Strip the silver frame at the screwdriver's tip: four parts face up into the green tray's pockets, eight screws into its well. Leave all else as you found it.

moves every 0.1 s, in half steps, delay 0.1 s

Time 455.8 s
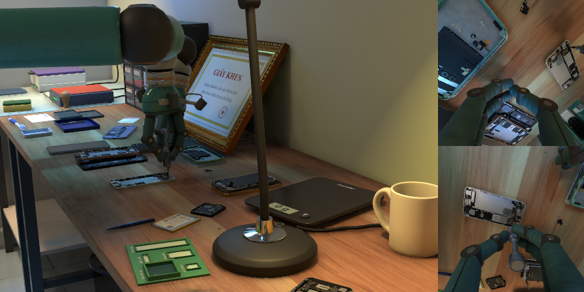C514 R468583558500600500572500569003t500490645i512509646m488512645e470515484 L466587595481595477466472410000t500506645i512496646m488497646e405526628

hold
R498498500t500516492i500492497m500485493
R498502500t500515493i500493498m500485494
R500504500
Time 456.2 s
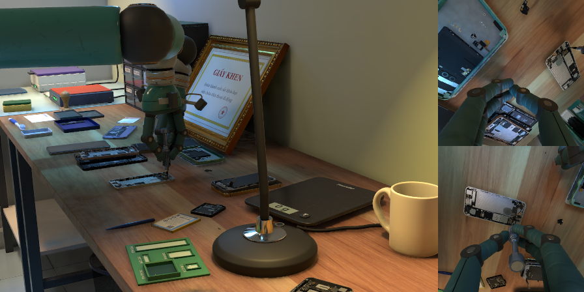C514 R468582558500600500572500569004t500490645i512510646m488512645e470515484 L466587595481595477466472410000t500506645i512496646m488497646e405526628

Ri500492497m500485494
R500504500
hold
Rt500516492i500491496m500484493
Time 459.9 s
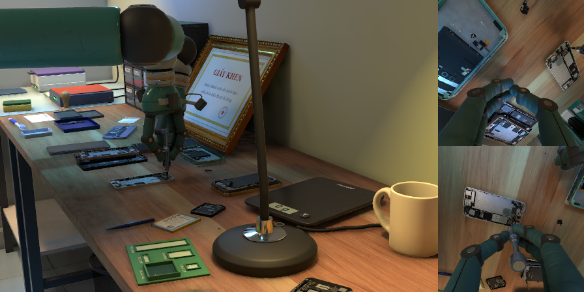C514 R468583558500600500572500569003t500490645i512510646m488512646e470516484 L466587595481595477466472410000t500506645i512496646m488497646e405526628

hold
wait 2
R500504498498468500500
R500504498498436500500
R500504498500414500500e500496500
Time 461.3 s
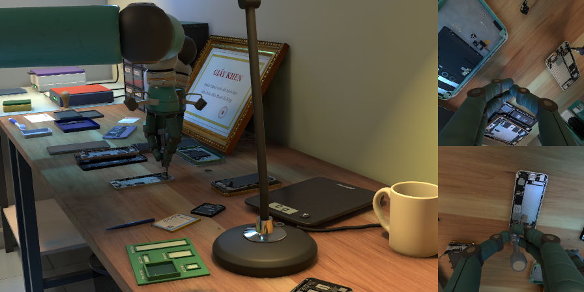C514 R468583557500600500427500568003t500490645i512510646m488512646e470515483 L466587595481595477467472410000t500506645i512496646m488497646e405526628

R500504500500476500500
hold
hold
hold
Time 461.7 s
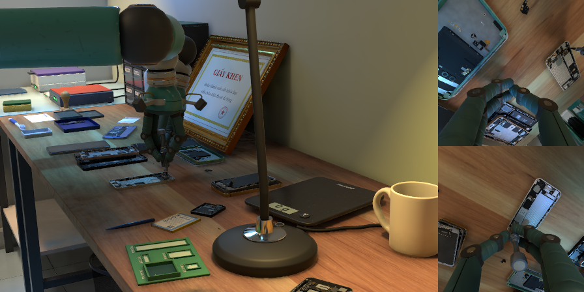C514 R468583557500600500415500553003t500490645i512510646m488512646e470515483 L466587595481595477467472410000t500506645i512496646m488497646e405526628

hold
hold
hold
hold
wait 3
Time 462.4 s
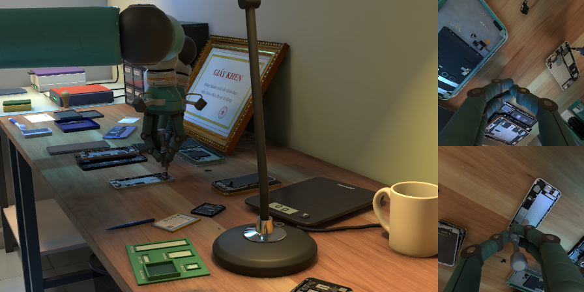C514 R468583557500600500415500553003t500490645i512510646m488512646e470515483 L466587595481595477466472410000t500506645i512496646m488497646e405526628

hold
R500504498498496500500
R502504498498470500500
R502504500500440500500e500496500
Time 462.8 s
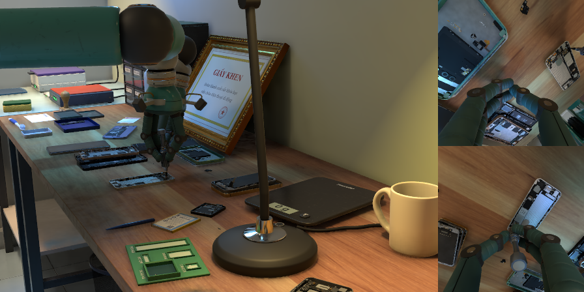C514 R468583557500600500413500550003t500490645i512510646m488512646e470515483 L466587595481595477467472410000t500506645i512496646m488497646e405526628

R502504500500418500500
R502504500498404500500
R502504502498396500500
R502504502498394500500e500498502
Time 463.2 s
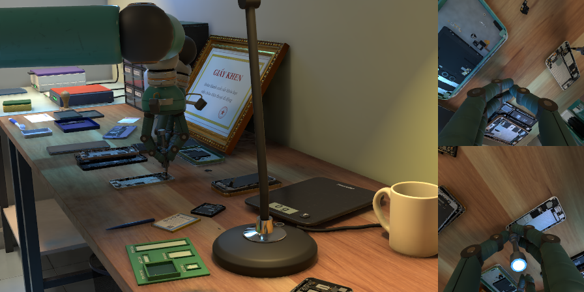C514 R469583557500600500400500491003t500490645i512510646m488512646e470515483 L466587595481595477467472410000t500506645i512496646m488497646e405526628

R502504502498394500500
R502504502500396500500
R500504502500396502500
R500504502498402500500e500498500
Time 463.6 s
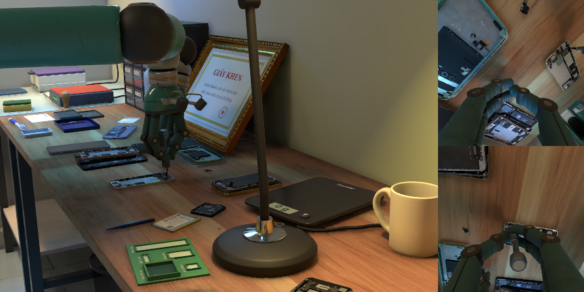C514 R469583558500600500428500431003t500490645i512510646m488512646e470515484 L466587595481595477466472410000t500506645i512496646m488497646e405526629

R500504500498436500500
hold
hold
hold
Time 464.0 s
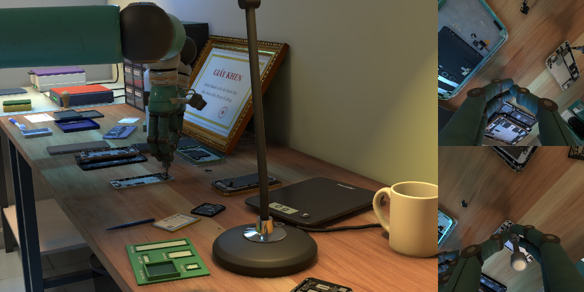C514 R469583558500600500467500406003t500490645i512510646m488512646e470515484 L466587595481595477466472410000t500506645i512496646m488497646e405526629

R500504500500500500500
hold
hold
hold
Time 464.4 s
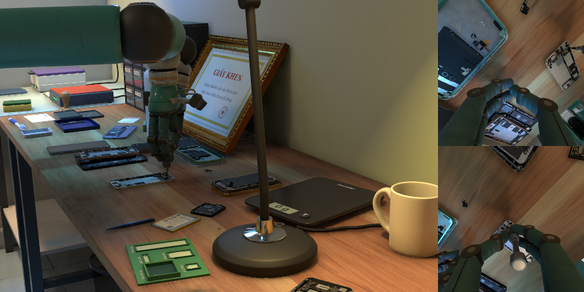C514 R469583558500600500467500406003t500490645i512510646m488512646e470515484 L466587595481595477466472410000t500506645i512496646m488497646e405526629

hold
hold
hold
hold
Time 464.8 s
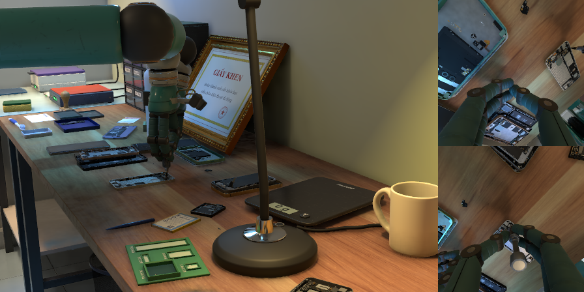C514 R469583558500600500467500406003t500490645i512510646m488512646e470515484 L466587595481595477467472410000t500506645i512496646m488497646e405526629

hold
R500500498
R500496498
R500488500t500519490i500490496m500481492
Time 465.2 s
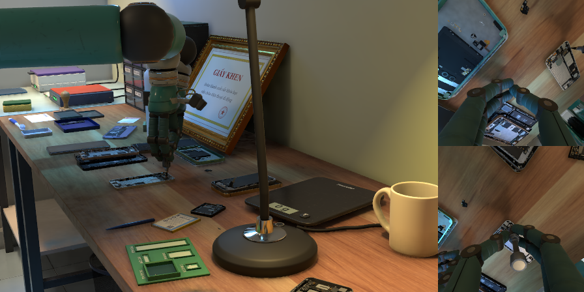C514 R469583558500600500467500406004t500490645i512510646m488512646e470515484 L466587595481595477467472410000t500506645i512496646m488497646e405526629

R500482500500506500500t500515493i500493497m500485493
R500486500500540500500
R502494498500580500500
R502500498500598500500e499494496
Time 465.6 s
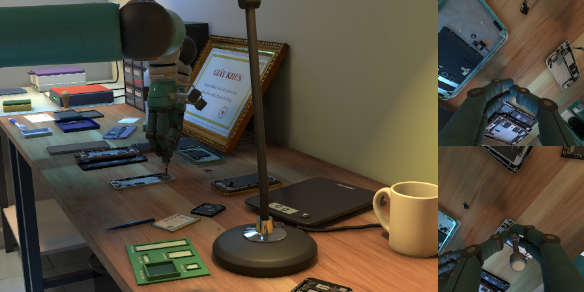C514 R469580558500600500456500410004t500490645i512510646m488512646e470514484 L466587595481595477466472410000t500506645i512496646m488497646e405526629

R499500496500600500500t500517491i500491496m500483492
R498500498500600500500t500519490i500489496m500481492
R498502498500602500500t500521488i500487494m500480490
R498500498500602500500e500496500
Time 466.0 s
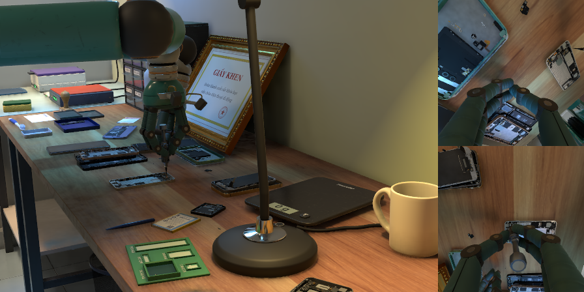C514 R469580557500600500407500462004t500490645i512510646m488512646e470513483 L466587595481595477467472410000t500506645i512496646m488497646e405526628

R498500498500594500500
R498498498500560500500t500521489
hold
R500500500t500519491i500489496m500481492
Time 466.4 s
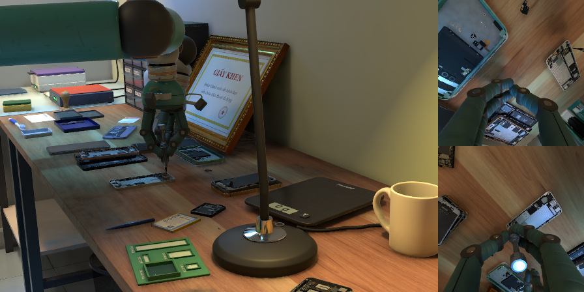C514 R469580557500600500403500524003t500491645i512510646m488512645e470513483 L466587595481595477467472410000t500506645i512496646m488497646e405526628

R500500500500500500500t500514493i500493497m500485493
hold
R500500500t500515493
hold
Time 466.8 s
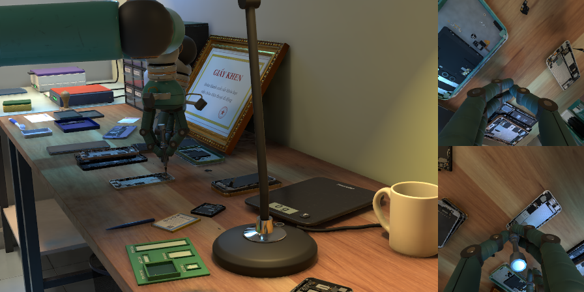C514 R469580557500600500403500525004t500490645i512510646m488513646e470513483 L466587595481595477467472410000t500506645i512496646m488497646e405526628

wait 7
R500500500500544500500
R498500500500586500500
R496500501500604500500t500516492i500491497m500484493e500496500
R496500501500606500500t500518491i500490496m500482492
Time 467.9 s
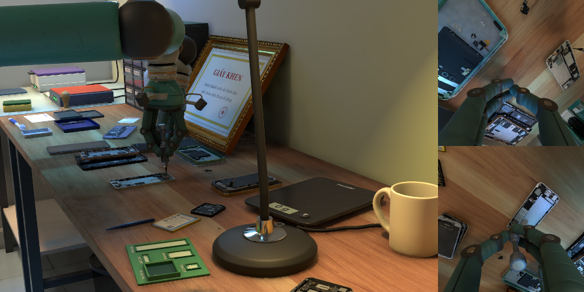C514 R469580557500600500415500553004t500490645i512510646m488513646e470513483 L466587595481595477467472410000t500506645i512496646m488497646e405526628

R498500500500606498500t500520489i500488495m500480491
R496500503500606500500t500521488i500487494
R496500503502606500500e500496502
R498500502500606500500
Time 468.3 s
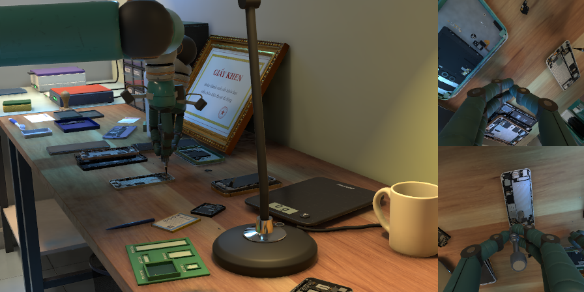C514 R468580557500600500477500597004t500491645i512510646m488512646e470513483 L466587595481595477466472410000t500506645i512496646m488497646e405526628

R500498502500606500500
R501498504500606500500
R501500504500606500500e499496506
R501500504502606500500
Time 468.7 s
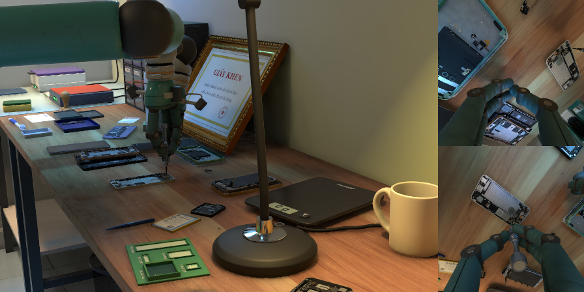C514 R468580558500600500552500585003t500491645i512510646m488513646e470513484 L466587595481595477466472410000t500506645i512496646m488497646e405526629

R501500504502606500500
R502502502500606500500
R502498502500606500500e500496502
R502498502500606500500
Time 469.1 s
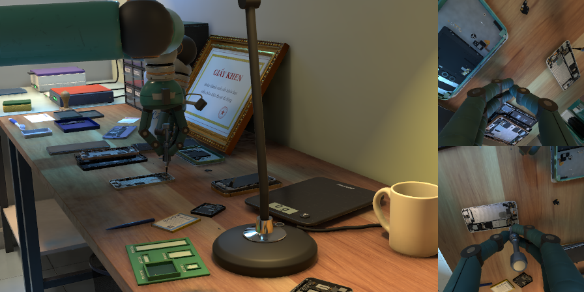C514 R468580559500600500599500514003t500491645i512510646m488513646e470513485 L466587595481595477467472410000t500506645i512496646m488497646e405526628

R502500502500606500500
R504500501500606500500e500498500
R504500499500606500500
R504500499500598500500
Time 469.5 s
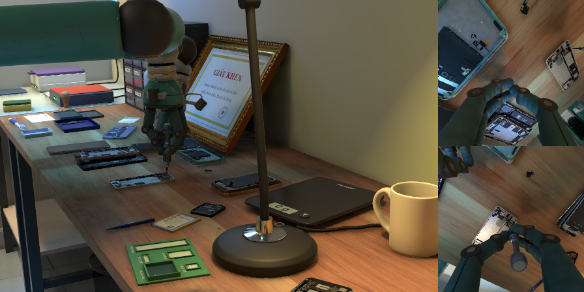C514 R469580559500600500586500449003t500491645i512510646m488513646e470513485 L466587595481595477466472410000t500506645i512496646m488497646e405526629

R502506498500562500500
R500512498
R500512500500504500500t500518490i500489495m500481491
R500510502t500514493i500492497m500484493e500496500
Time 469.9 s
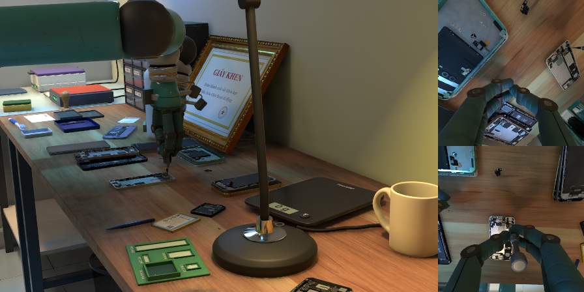C514 R469581559500600500553500415003t500491645i512510646m488513646e470514485 L466587595481595477466472410000t500506645i512496646m488497646e405526629

R500506500
R500504500
R500504500
hold
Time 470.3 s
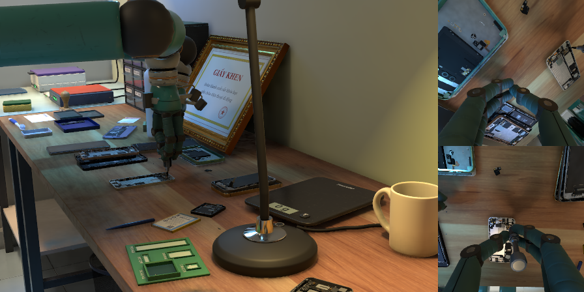C514 R469583559500600500553500415004t500490645i512510646m488512645e470513485 L466587595481595477466472410000t500506645i512496646m488497646e405526629

Rt500516492
Rt500518491i500490495m500482492
Rt500520490i500488495m500480491
Rt500521489i500487494
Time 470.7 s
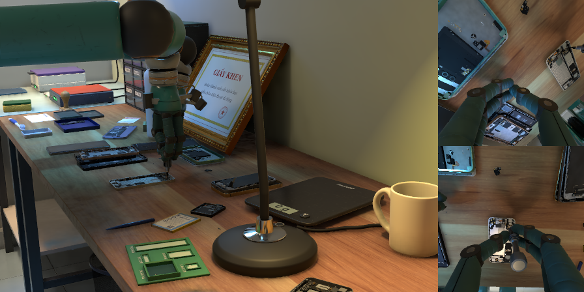C514 R469583559500600500553500415004t500490645i512510646m488512645e470513485 L466587595481595477466472410000t500506645i512496646m488497646e405526629

hold
hold
hold
hold
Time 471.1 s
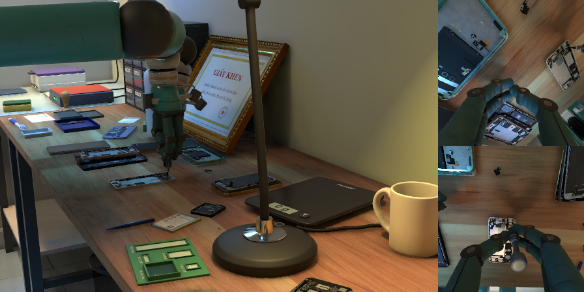C514 R469583559500600500553500415003t500491645i512510646m488512645e470513485 L466587595481595477466472410000t500506645i512496646m488497646e405526629

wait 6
R500498500
R500494500
Rt500518491i500489496m500481492
Rt500514493i500493497m500484493
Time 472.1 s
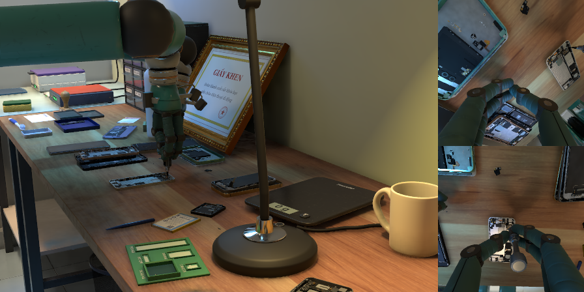C514 R469582559500600500553500415004t500490645i512510646m488512645e470513485 L466587595481595477466472410000t500506645i512496646m488497646e405526629

R500498498
Ri500492497
R500500498
R500504498
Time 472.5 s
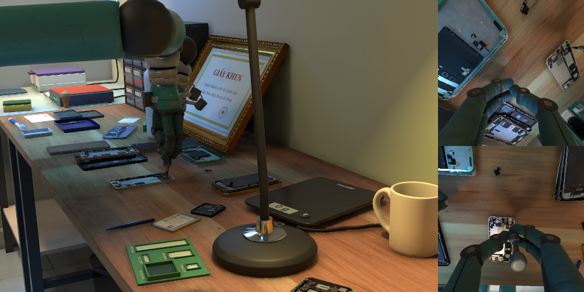C514 R469582559500600500553500415004t500490645i512510646m488512646e470513485 L466587595481595477466472410000t500506645i512496646m488497646e405526629

hold
R502504500
R502504500
R500504500
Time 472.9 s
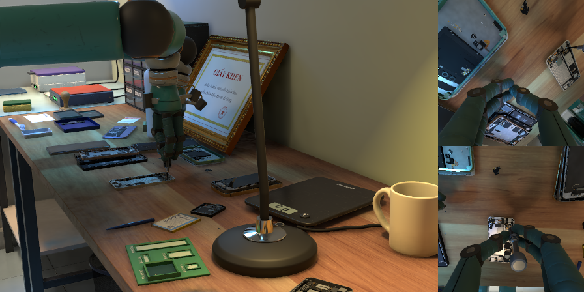C514 R469583558500600500553500415004t500490645i512510646m488512646e470513485 L466587595481595477467472410000t500506645i512496646m488497646e405526629

Rt500516493
Rt500518491i500489495m500482492
Rt500520490i500488495m500480491
R500504500t500521489i500487494
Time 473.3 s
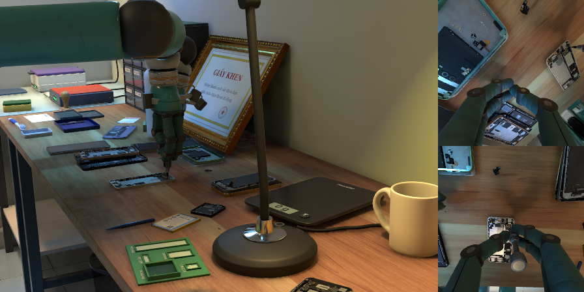C514 R469583558500600500553500415004t500490645i512510646m488512646e470513485 L466587595481595477467472410000t500506645i512496646m488497646e405526629

Rm500480490
hold
hold
hold
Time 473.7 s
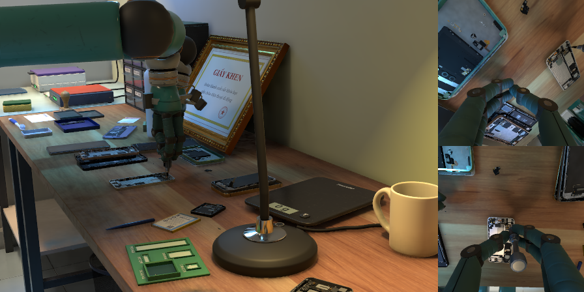C514 R469583558500600500553500415003t500491645i512510646m488512645e470513485 L466587595481595477467472410000t500506645i512496646m488497646e405526629

hold
hold
hold
hold
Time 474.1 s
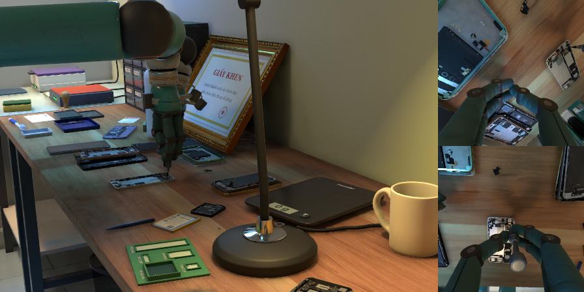C514 R469583558500600500553500415003t500491645i512510646m488512645e470513485 L466587595481595477466472410000t500506645i512496646m488497646e405526629

hold
R500500500
R500498500
Rt500518491i500489496m500482492
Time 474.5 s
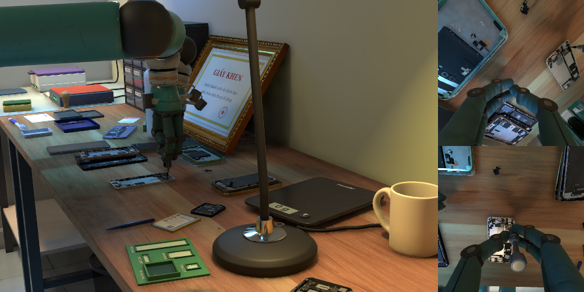C514 R469583558500600500553500415003t500490645i512510646m488512645e470513485 L466587595481595477466472410000t500506645i512496646m488497646e405526629

Rt500514493i500493497m500485493
R500500500
R500502500i500492497
R500504500
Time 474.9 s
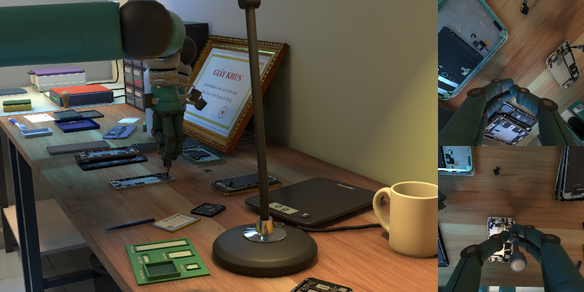C514 R469583558500600500553500415004t500490645i512510646m488512645e470513485 L466587595481595477466472410000t500506645i512496646m488497646e405526629

hold
R500504500t500516492i500491496m500484493
Rt500518491i500489495m500482492
Rt500520489i500488494m500480491
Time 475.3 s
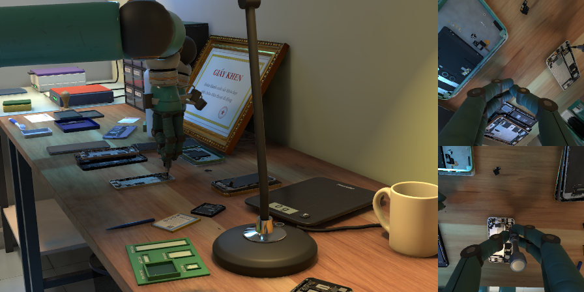C514 R469583558500600500553500415004t500490645i512510646m488512645e470513485 L466587595481595477467472410000t500506645i512496646m488497646e405526629

Rt500521489i500487495
hold
hold
hold
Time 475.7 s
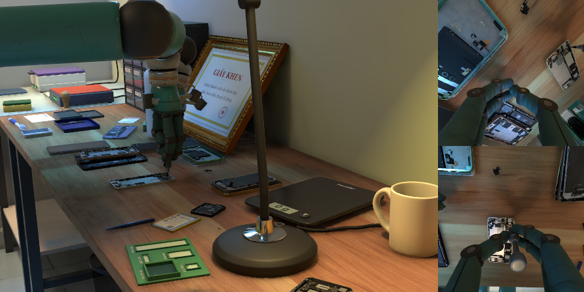C514 R469583558500600500553500415003t500491645i512510646m488512645e470513485 L466587595481595477467472410000t500506645i512496646m488497646e405526629

hold
hold
hold
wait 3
R498500500
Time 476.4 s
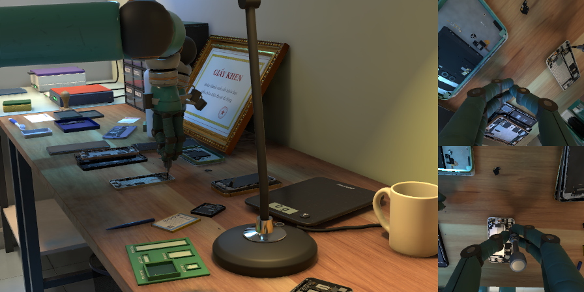C514 R469583558500600500553500415003t500491645i512510646m488512645e470513485 L466587595481595477466472410000t500506645i512496646m488497646e405526629

R498498500
Rt500518491i500489495m500481492
Rt500514494i500492497m500485494
R500500500
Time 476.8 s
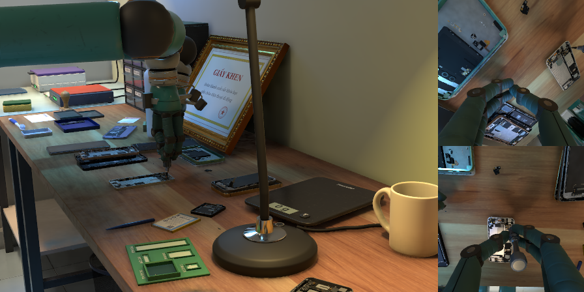C514 R469583558500600500553500415004t500490645i512510646m488512645e470513485 L466587595481595477467472410000t500506645i512496646m488497646e405526629

R500502500t500515493
R500504500
R500504500
Rt500516492i500491496m500484493
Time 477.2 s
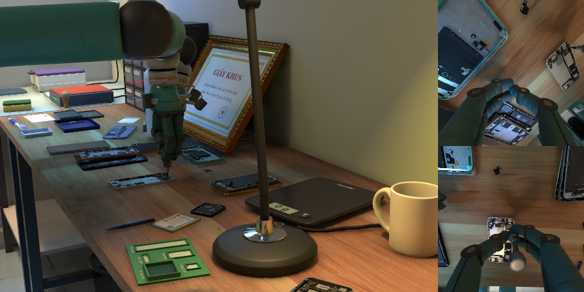C514 R469583559500600500553500415004t500490645i512510646m488512646e470513485 L466587595481595477466472410000t500506645i512496646m488497646e405526629

Rt500518491i500489495m500482492
Rt500520489i500488494m500481491
Rt500521489i500487494m500480491
R500504500
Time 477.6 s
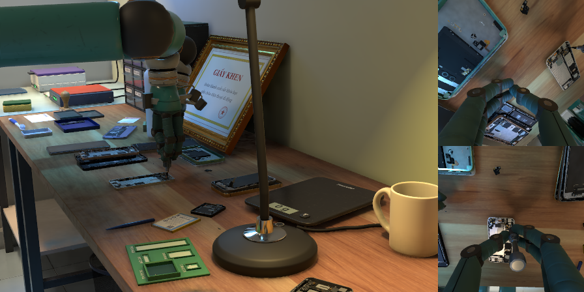C514 R469583559500600500553500415003t500490645i512509646m488512645e470513485 L466587595481595477467472410000t500506645i512496646m488497646e405526629

hold
hold
hold
hold
hold
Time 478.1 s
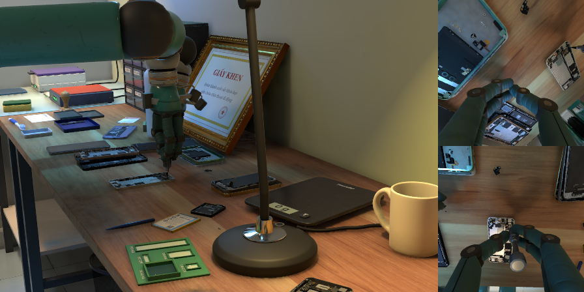C514 R469583559500600500553500415003t500490645i512509646m488512645e470513485 L466587595481595477466472410000t500506645i512496646m488497646e405526629

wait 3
R498504500500470500500
R498504500500438500500
R498504500500416500500
R496504501500404500500e500498500
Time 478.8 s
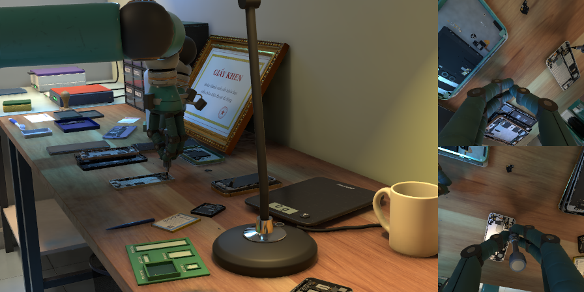C514 R469583559500600500580500440003t500490645i512509646m488512645e470514485 L466587595481595477466472410000t500506645i512496646m488497646e405526629

R496504499500396500500
R496504499500394500500
R498504498500394500500
R498504498500396500500e500498498
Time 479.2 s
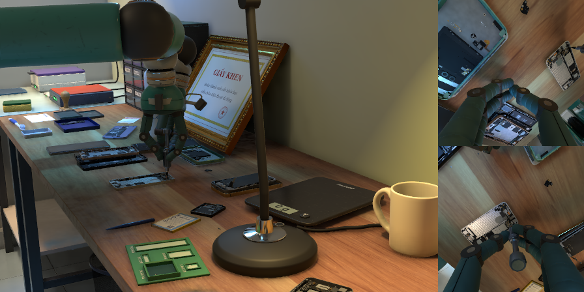C514 R468583558500600500599500512003t500490645i512509646m488512645e470514484 L466587595481595477466472410000t500506645i512496646m488497646e405526629

R497504496498396500500
R497504496498402500500
R498504498500438500500
R500504498500476500500
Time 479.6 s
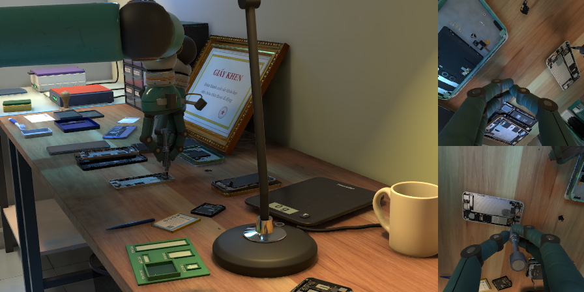C514 R468583558500600500574500567003t500490645i512509646m488512645e470514484 L466587595481595477467472410000t500506645i512496646m488497646e405526629

hold
R500504500
hold
hold
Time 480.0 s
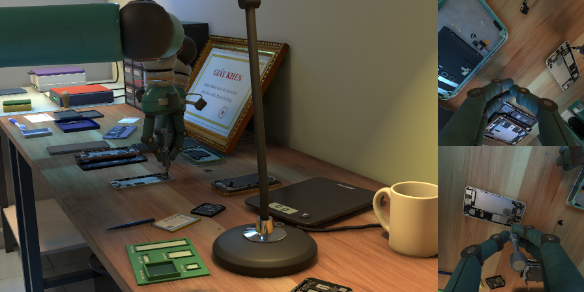C514 R468583558500600500571500570003t500490645i512509646m488512645e470514484 L466587595481595477466472410000t500506645i512496646m488497646e405526629

hold
hold
hold
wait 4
R500502500
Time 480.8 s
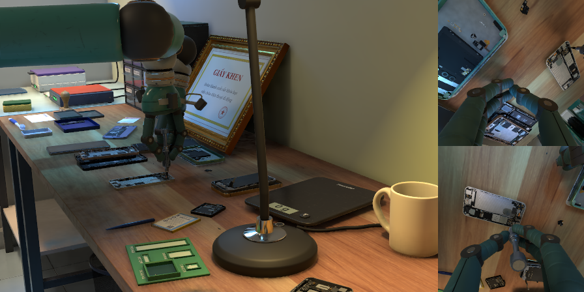C514 R468583558500600500571500570003t500490645i512509646m488512645e470514484 L466587595481595477466472410000t500506645i512496646m488497646e405526629

R500498500
hold
R498500500t500519490i500489495m500482492
Rt500515493i500493497m500485494
